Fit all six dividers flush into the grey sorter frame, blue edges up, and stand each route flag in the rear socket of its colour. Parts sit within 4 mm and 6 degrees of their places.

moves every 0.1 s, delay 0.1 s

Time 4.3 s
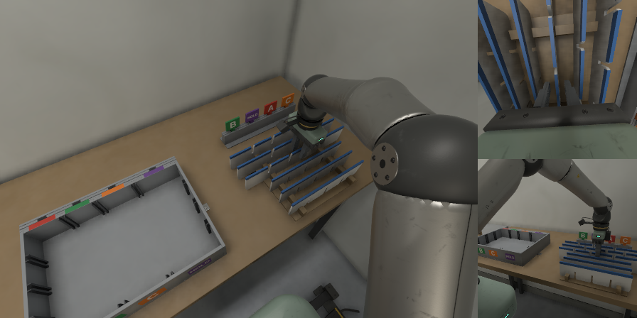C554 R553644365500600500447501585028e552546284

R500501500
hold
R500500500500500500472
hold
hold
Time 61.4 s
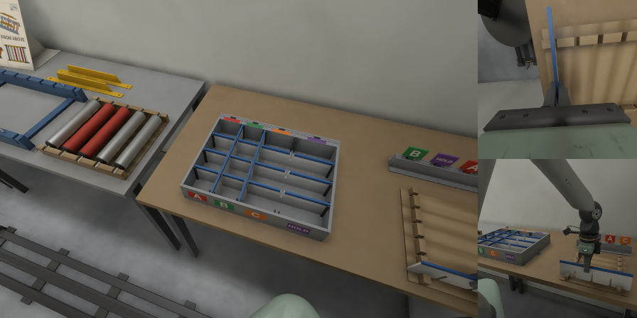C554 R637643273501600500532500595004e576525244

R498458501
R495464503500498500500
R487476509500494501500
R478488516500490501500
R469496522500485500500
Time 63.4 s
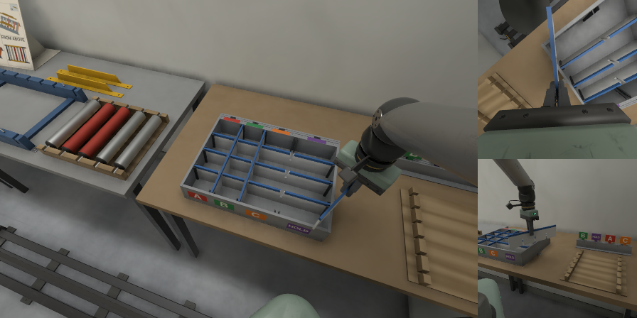C554 R568623321500600500430500572004e554520243

R459500528500481501500
R460501527500482501500
R464503525501484500500
R469506522501486500500
R478507515500490500500e493508516
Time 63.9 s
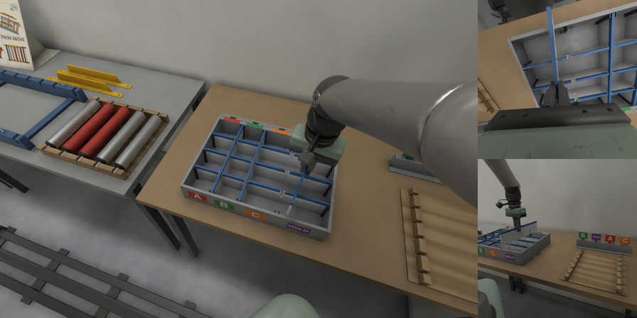C554 R546624336500600500410500543004e552525255

R487507509500493500500e494505511
R493504504
hold
R500500500
hold
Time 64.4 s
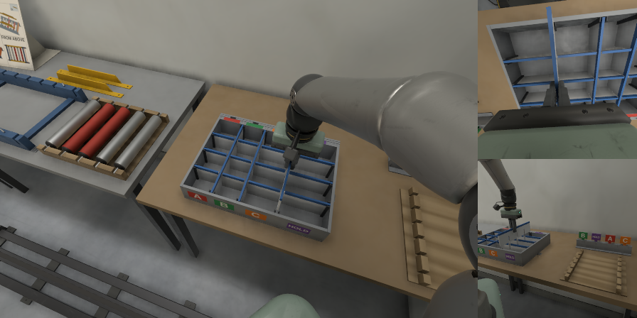C554 R539626341500600500406500533004e549527260

hold
R500501500
hold
R500504500
R500507500
R500511500
R500515500
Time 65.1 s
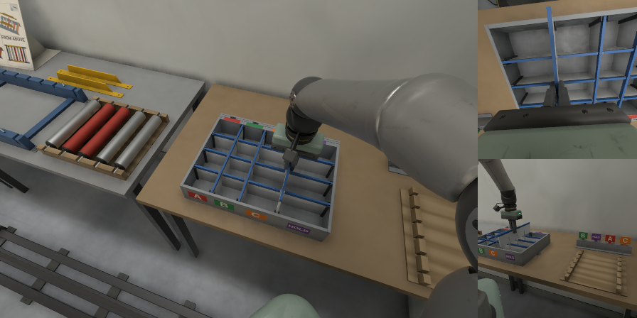C554 R539628341500600500406500533004e549528261

R500519500
R500521500
R500523500
R500523500
R500520500
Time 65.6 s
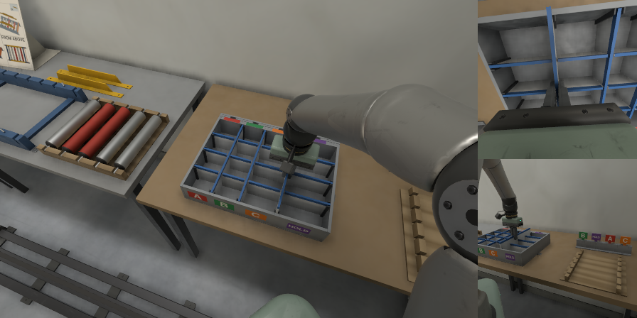C554 R539639341500600500406500533004e550530266

R500516500
R500510500
R500505500
hold
hold
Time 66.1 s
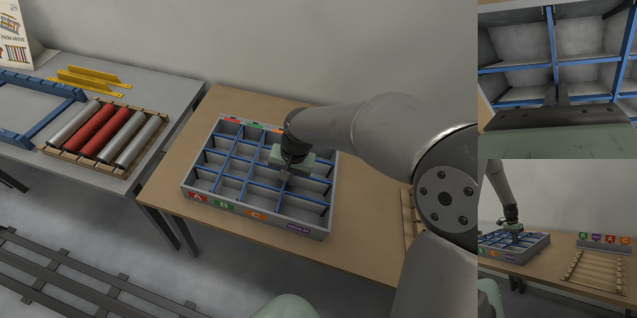C554 R539646341500600501406500533004e550533269

R500501500500499500524
R500500500
R500495500500500500500
R500487500
R503475500
R507467500501500500500
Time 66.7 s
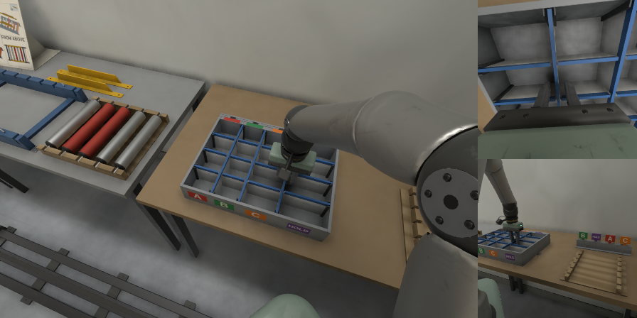C554 R539644341500600501405500532028e550532268

R518469500502500499500
R530477501503500499537
R543488501505500498500
R551496500506500498500
R555500501507500498500
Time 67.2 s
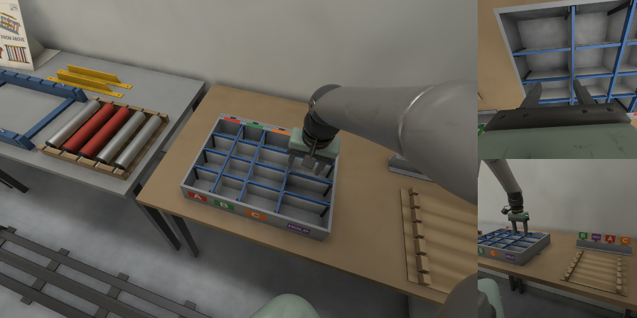C554 R553630341502600506405500532065e553527259

R557500501507500498500
R556500501507500497500
R555500501507500497500
R555499501506500497500
R556499501506500497500
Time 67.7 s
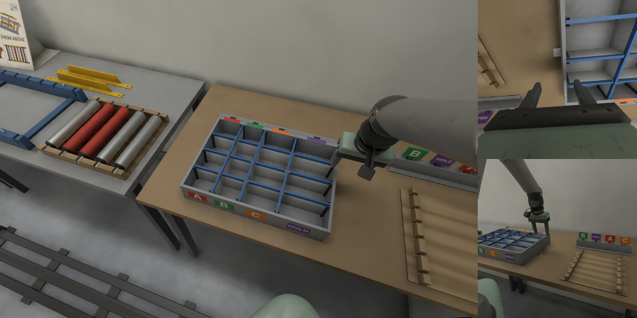C554 R583630341506598519405500532065e562526255

R556500501507500498500
R556500500507500498500
R556499501507500497500
R555499501507500497500
R555499501507501498500
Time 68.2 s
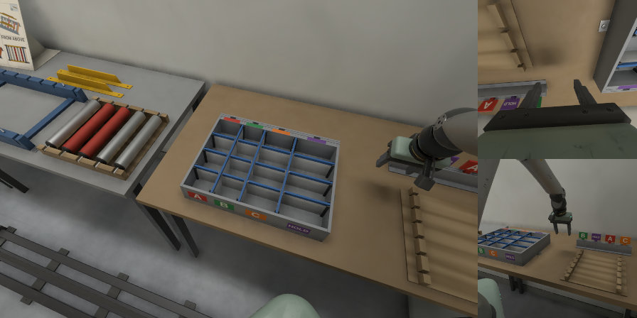C554 R614630342510595531405500532065e574528254

R555500500507501498500
R556500501507500497500
R556499501507500497500
R555499501507500498500
R555499500507500498500
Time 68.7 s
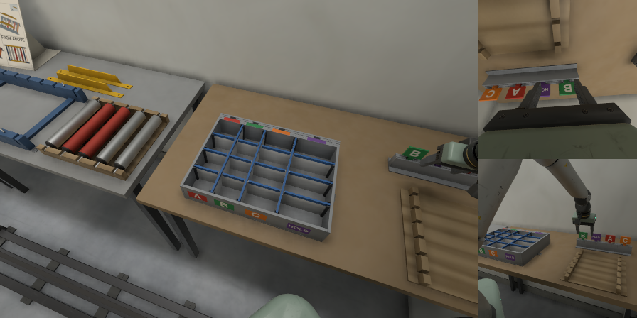C554 R645629342515589543405500532065e590534253

R553499500507500497500
R549499501506500497500
R540499501505500498500
R529500500504500499500
R517499500
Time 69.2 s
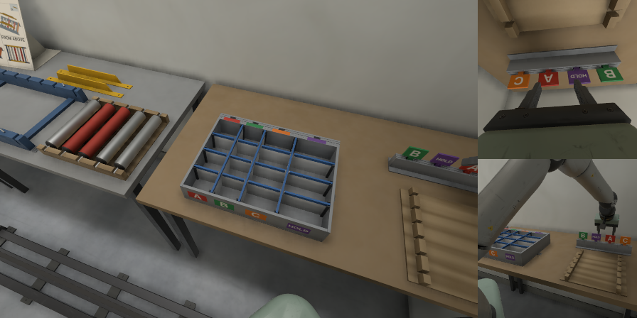C554 R673629343518583552405500532065e606544250

R507500501501500499500
hold
hold
R500500500
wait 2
R502505503
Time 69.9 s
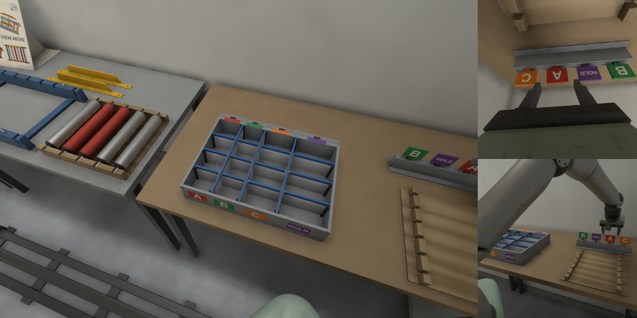C554 R677629343519582554405501532065e609546250

R503512508
R505521514500501501500
R506525517
R506522516
R504514511
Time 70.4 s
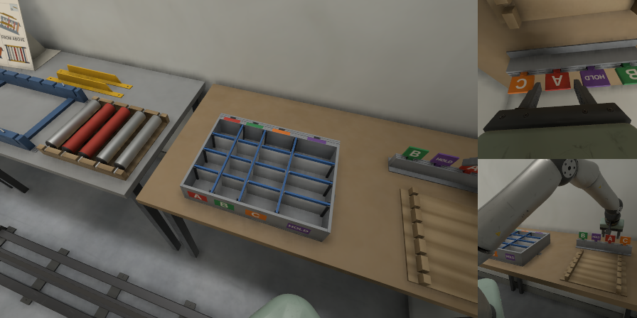C554 R679637348518582554405500533065e612553255

R502507505
hold
hold
R500500500500500500479
hold
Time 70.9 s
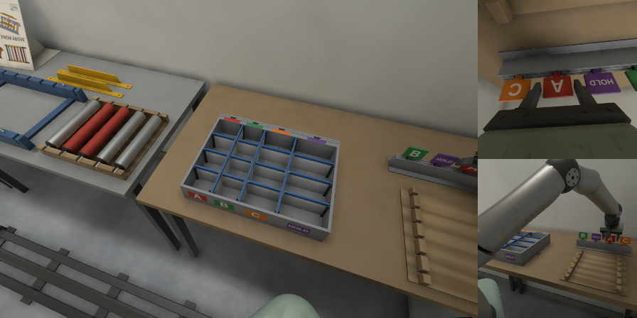C554 R681641351519582554406500533065e614557258

hold
hold
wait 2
R500495500
R500488500
R500473500
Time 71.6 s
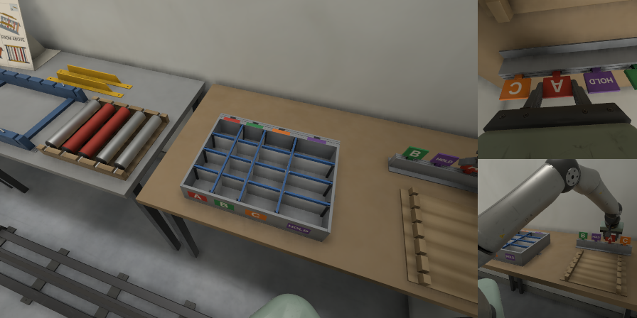C554 R681639351518582554406500533053e614556258

R498460501
R491453503
R483457505
R470468509
R459481512
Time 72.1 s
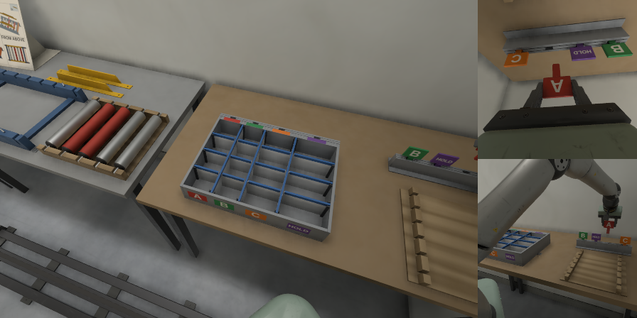C554 R675618353519582554406500533053e607548256

R452491514
R450497515
R448500516
R448500516
R449500515
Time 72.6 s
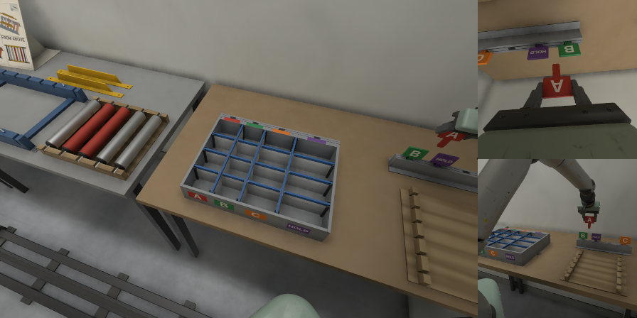C554 R648615361519582554406500533053e591537257

R448500515
R448500515
R448500515
R449500515
R448500515
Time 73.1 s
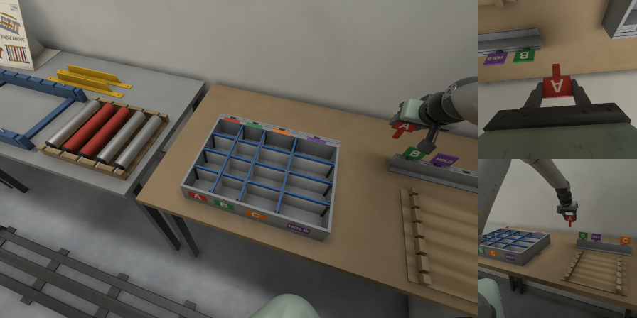C554 R619615369519582554406500533053e576532261

R448500516
R448500516
R448500515e469500508
R449500515
R448500516
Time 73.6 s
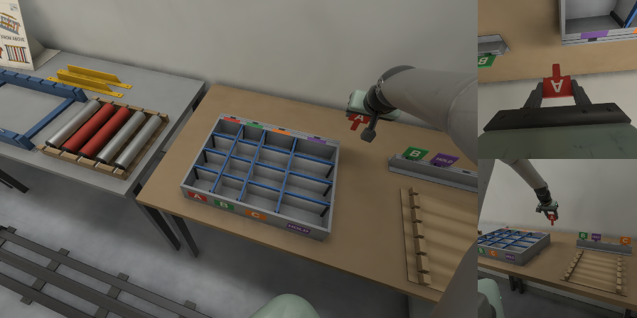C554 R590615378518582554406500533053e560531265

R449500515
R448500515
R448500516
R448501516
R448499515
